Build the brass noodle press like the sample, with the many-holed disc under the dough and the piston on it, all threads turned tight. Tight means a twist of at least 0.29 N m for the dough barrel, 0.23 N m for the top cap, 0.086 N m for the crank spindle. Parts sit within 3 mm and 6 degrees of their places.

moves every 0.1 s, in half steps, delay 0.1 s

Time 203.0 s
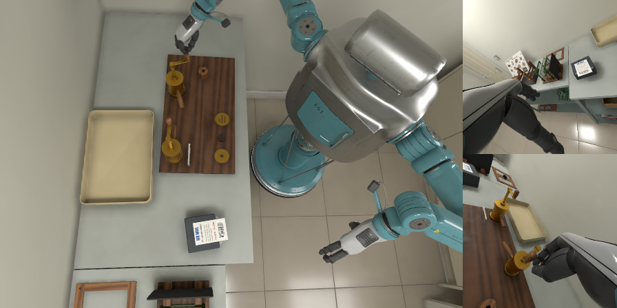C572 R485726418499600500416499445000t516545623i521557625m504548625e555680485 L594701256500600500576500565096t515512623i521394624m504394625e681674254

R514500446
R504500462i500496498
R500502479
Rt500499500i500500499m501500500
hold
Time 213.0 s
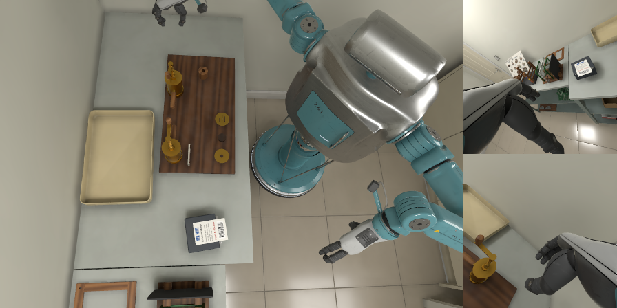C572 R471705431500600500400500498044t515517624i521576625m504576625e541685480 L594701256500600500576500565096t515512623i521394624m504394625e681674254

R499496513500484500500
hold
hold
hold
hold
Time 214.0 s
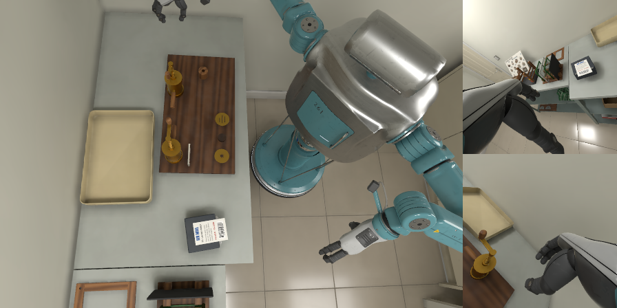C572 R471704434500600500401500489044t515517624i521576625m504576625e545685481 L594701256500600500576500565096t515512623i521394624m504394625e681674254

hold
hold
hold
hold
hold
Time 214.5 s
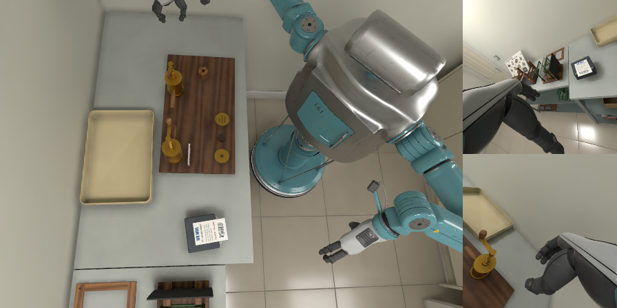C572 R471704434500600500401500489044t515517624i521576625m504576625e545685481 L594701256500600500576500565096t515512623i521394624m504394625e681674254

hold
hold
hold
hold
hold
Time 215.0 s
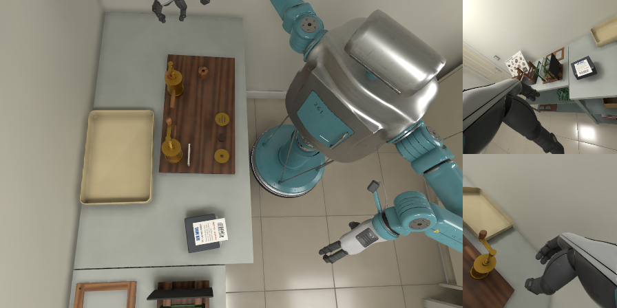C572 R471704434500600500401500489044t515517624i521576625m504576625e545685481 L594701256500600500576500565096t515512623i521394624m504394625e681674254

done
